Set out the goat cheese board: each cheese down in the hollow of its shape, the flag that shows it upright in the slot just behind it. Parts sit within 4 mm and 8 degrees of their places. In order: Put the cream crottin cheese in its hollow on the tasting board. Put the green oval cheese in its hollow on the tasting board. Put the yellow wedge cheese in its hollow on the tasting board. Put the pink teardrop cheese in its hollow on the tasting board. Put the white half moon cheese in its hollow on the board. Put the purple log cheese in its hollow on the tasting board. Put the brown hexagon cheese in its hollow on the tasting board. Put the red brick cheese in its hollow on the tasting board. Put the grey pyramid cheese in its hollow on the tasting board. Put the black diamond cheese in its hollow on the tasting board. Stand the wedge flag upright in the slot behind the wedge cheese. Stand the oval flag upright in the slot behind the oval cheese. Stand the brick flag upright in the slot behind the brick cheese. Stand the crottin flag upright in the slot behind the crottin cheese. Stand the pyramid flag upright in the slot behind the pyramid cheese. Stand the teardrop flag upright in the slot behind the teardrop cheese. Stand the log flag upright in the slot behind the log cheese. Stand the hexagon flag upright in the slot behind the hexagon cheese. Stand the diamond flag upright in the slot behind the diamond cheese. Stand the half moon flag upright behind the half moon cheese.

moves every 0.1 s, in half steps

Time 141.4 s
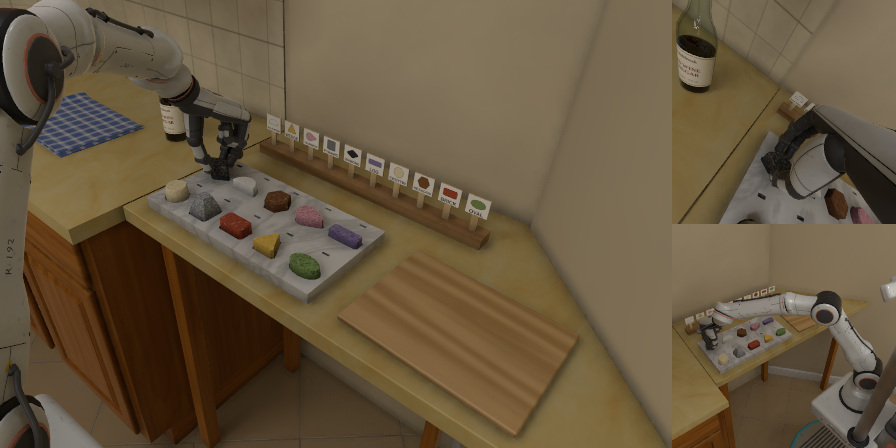C536 R438640495500600502561499579029t522540676i533591678m509590678r486561579l469559572e420547365

R503516497t500503500i500499500m500499500
R501512498t500499500i500501500m500501500
R499508496t500499500i500501500
R499502496t500498500i500502500m500502500
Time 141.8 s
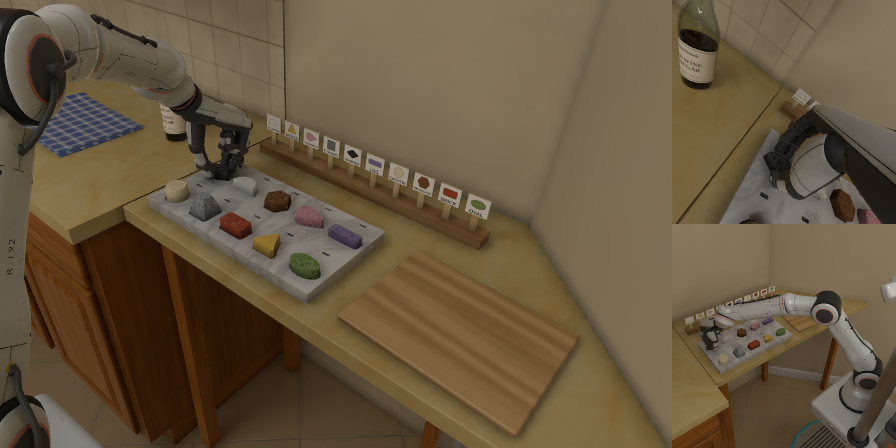C536 R438644495499600503560498580032t522539677i533592678m509591678r486561579l469559572e421548365

Rt500498500i500503500m500502500
Rt500494500i500507500m500508500r500499502l500499502
Rt500496500
Ri500504500r500497508l501497507
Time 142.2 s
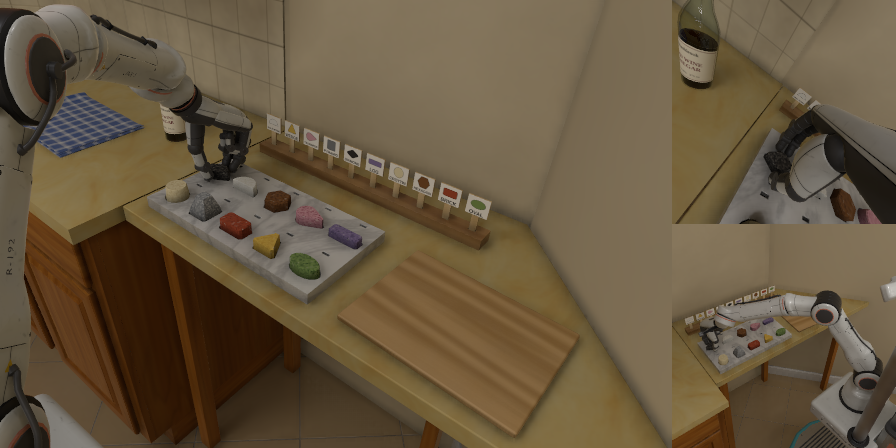C536 R438644494499600503560498580043t522534677i533598678m509598678r486560581l469558573e421548365

R501494498r500498506l501498505
R501480498r500496507l501498508
R500462498r500497505
R499438496r500498504l501500505
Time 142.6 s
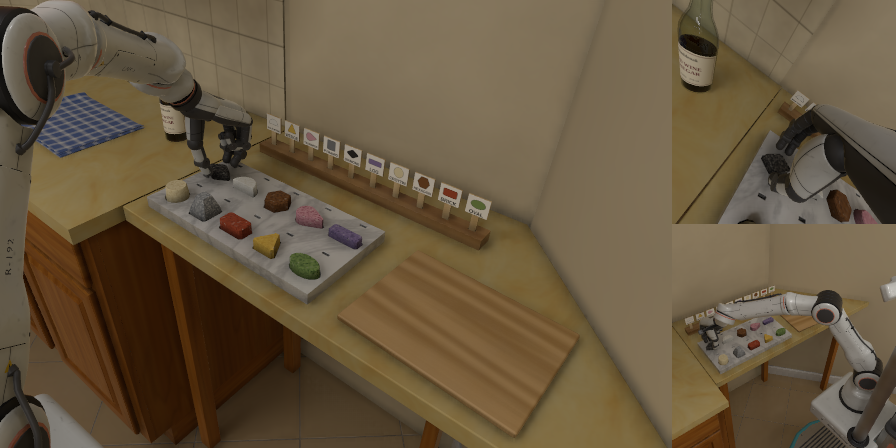C536 R438640495499600503560498580044t521534677i533599678m509599678r486556589l469556582e421547364

R499420496r500500503
R501410498r500501502
R501414498r500501502l500500501
R501434498r500501502
